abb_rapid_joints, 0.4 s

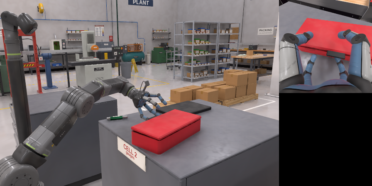R joints -57 47 31 53 96 -97 55, 424 515 99, 84 -29 -46, -54 -56 -63, 93, tips 0 -54 147, 54 0 146, -1 55 146, -54 0 146. Camera 566 -575 448, -20 95 -23, 98 21 -2
MoveAbsJ [-56.7,46.8,31.4,53.5,96.0,-96.8,54.6], vmax, fine, tool0;
g_MoveTo 92.8;
Set_thumb [0.0,-53.7,146.6];
Set_index [54.0,0.0,146.4];
Set_middle [-0.8,55.1,146.4];
Set_ring [-54.0,0.0,146.4];

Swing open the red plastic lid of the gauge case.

MoveAbsJ [-56.5,44.2,31.4,48.2,94.7,-96.7,46.6], vmax, fine, tool0;
g_MoveTo 90.8;
Set_thumb [0.0,-54.4,146.7];
Set_index [54.6,0.0,146.6];
Set_middle [0.2,53.1,146.4];
Set_ring [-54.6,0.0,146.6];
